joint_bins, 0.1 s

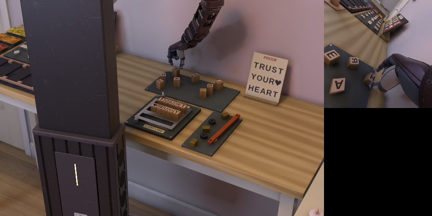R joints 62 35 -125 64 -4 15 71, 462 -164 875, 0 0 -100, 46 89 0, 20, tips 12 17 104, 13 62 106, 6 36 62, -8 34 55, -18 33 50. Torso joints 899. Base. Camera -1359 -616 1858, 81 23 -53, 27 -96 -1

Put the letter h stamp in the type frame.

128 128 128 128 128 128 128 66 128 128 128 128 128 128 128 128 128 128 128 128 128 128 128 128 128 128 128
